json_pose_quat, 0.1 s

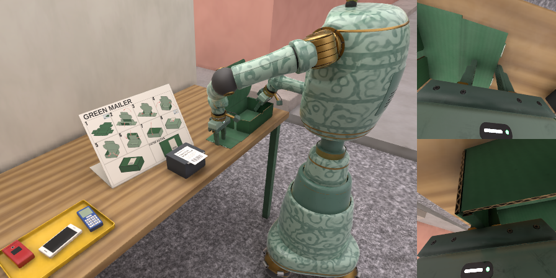R 452 -117 24, 49 1 -87, -3 100 -1, 9. L 426 255 15, 0 -8 -100, -3 100 -8, 42. Base. Camera -295 1218 764, 54 -66 -53, -78 -63 -2
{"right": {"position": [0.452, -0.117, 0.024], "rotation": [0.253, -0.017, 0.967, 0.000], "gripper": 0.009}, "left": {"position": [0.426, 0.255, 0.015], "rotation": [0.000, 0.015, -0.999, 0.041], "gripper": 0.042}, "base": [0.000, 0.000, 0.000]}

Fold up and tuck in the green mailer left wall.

{"right": {"position": [0.455, -0.119, 0.012], "rotation": [0.266, -0.018, 0.964, 0.002], "gripper": 0.000}, "left": {"position": [0.429, 0.248, 0.025], "rotation": [-0.001, 0.014, -0.999, 0.048], "gripper": 0.040}, "base": [0.000, 0.000, -0.001]}
